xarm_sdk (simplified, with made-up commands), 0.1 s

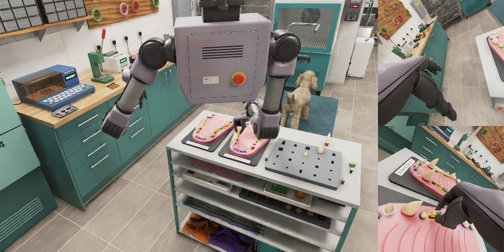R 432 -168 78, 1 4 -100, 72 69 4, 1, tips 14 34 124, 21 55 126, 5 45 63, -12 42 56, -28 40 51. L 445 381 298, 0 0 -100, -100 0 0, 96, tips 15 12 123, 26 -105 124, 5 -106 125, -16 -106 122, -40 -102 103. Base. Camera -873 98 922, 85 2 -52, -1 -100 -5
right.set_servo_cartesian([432.0, -168.0, 77.8, 177.7, -1.2, 134.1])
right.set_gripper_position(9)
right.move_thumb(13.8, 34.0, 124.0)
right.move_index(21.1, 55.0, 125.8)
right.move_middle(5.0, 45.0, 62.8)
right.move_ring(-11.7, 42.3, 55.9)
right.move_little(-27.7, 39.9, 50.8)
left.set_servo_cartesian([445.0, 380.5, 297.9, -179.9, 0.1, -90.0])
left.set_gripper_position(850)
left.move_thumb(15.0, 12.0, 123.1)
left.move_index(25.9, -105.4, 124.4)
left.move_middle(5.0, -106.2, 125.3)
left.move_ring(-16.1, -106.3, 121.7)
left.move_little(-39.7, -102.0, 103.2)
base.move(0.0, 0.0, 0.0)

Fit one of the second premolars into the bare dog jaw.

right.set_servo_cartesian([433.6, -166.3, 74.1, 177.6, -1.1, 134.0])
right.set_gripper_position(3)
right.move_thumb(18.2, 50.4, 118.9)
right.move_index(20.1, 38.4, 118.0)
right.move_middle(5.0, 45.1, 62.8)
right.move_ring(-11.5, 41.5, 56.5)
right.move_little(-27.5, 40.0, 50.7)
left.set_servo_cartesian([444.6, 380.3, 297.7, -180.0, 0.0, -90.0])
